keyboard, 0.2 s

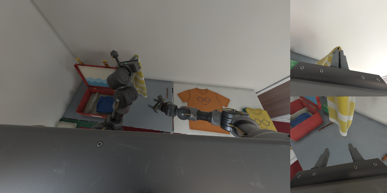R 60 734 344, -54 64 55, 67 -6 74, 60. L -59 379 456, 27 26 93, 93 -33 -17, 3. Base. Head 3 61. Camera 862, 0 88 48, 100 0 0

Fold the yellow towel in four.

R> d2 s1 L> d1 k1 l3 x2
